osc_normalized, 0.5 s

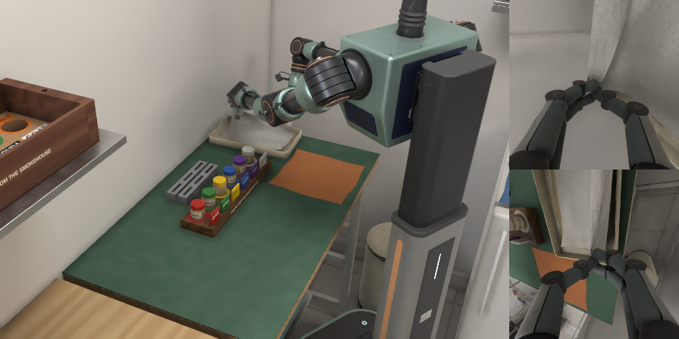R 621 -102 98, -21 35 -91, 50 -77 -41, 0, tips 0 -4 142, 12 6 145, -12 4 145. L 781 15 84, 67 -43 -60, -41 46 -79, 0, tips 0 6 143, 12 -2 145, -12 -5 145. Base. Camera -898 1148 1106, 68 -49 -54, -58 -82 2

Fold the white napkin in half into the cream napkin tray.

[-0.075, 0.128, -0.096, 0.031, 0.021, -0.006, 1.00, 0.000, 0.000, 0.000, 0.000, 0.000, 0.000, 0.000, 0.000, 0.000, -0.061, 0.100, -0.074, 0.041, 0.064, -0.071, 1.00, 0.000, 0.000, 0.000, 0.000, 0.000, 0.000, 0.000, 0.000, 0.000, 0.000, 0.000, 0.000]
